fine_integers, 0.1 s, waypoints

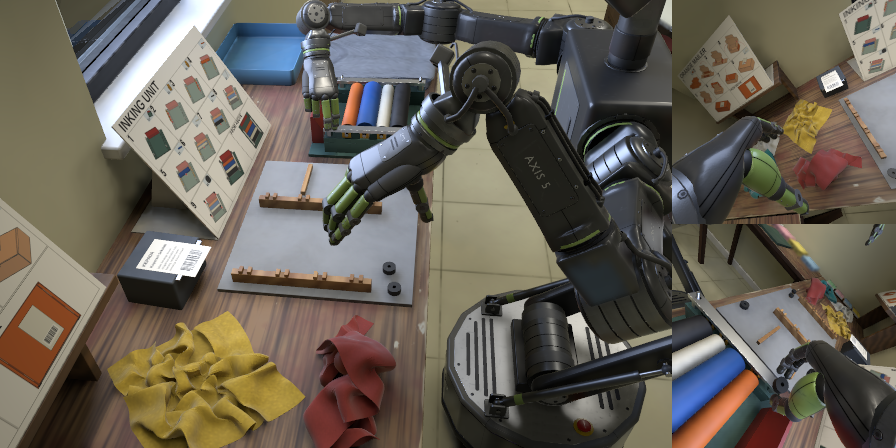R 573 -140 93, 1 0 -100, -28 96 0, 31, tips 15 24 124, 24 70 126, 6 70 125, -10 40 66, -21 39 59. L 400 447 330, 1 0 -100, -97 -25 -1, 96, tips 15 12 123, 21 -106 124, 4 -106 125, -13 -107 122, -28 -104 102. Base. Camera 347 999 829, 14 -72 -67, -99 -15 -5
57318,-13975,9278,-4387,30982,14,3125,1530,2386,12421,2374,6988,12550,645,7035,12523,-953,3999,6604,-2108,3901,5912,39999,44698,32961,-24790,19176,-56,9600,1505,1199,12308,2109,-10565,12424,399,-10619,12530,-1253,-10690,12154,-2813,-10437,10222,0,0,0

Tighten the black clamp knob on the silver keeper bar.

57393,-13934,9194,-3943,31059,-13,2206,1530,2786,12421,2375,6488,12550,645,6535,12523,-953,4006,6554,-2118,3933,5867,40017,44730,32926,-24711,19287,-123,9600,1504,1199,12309,2109,-10565,12424,399,-10619,12530,-1253,-10690,12154,-2814,-10437,10222,18,-19,4
